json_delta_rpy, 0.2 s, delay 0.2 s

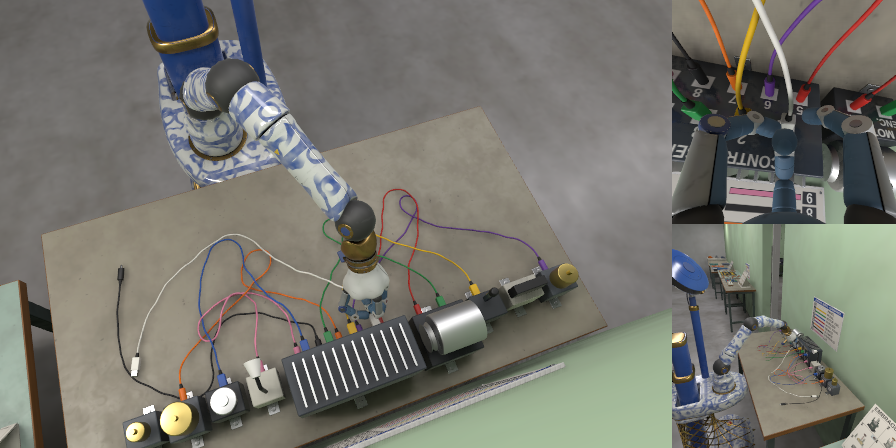R 693 197 97, 56 0 -83, 27 95 18, 26, tips 0 -12 128, 24 18 144, 18 -10 96. Base. Camera 862 32 1086, -37 15 -92, 34 94 2

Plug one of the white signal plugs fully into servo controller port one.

{"arm": {"position": {"x": -6.6, "y": -0.1, "z": 0.3}, "rotation": {"roll": 2.6, "pitch": 0.6, "yaw": -3.8}, "grip": 0.17, "index": {"index_x": -0.4, "index_y": -1.0, "index_z": 1.0}}}
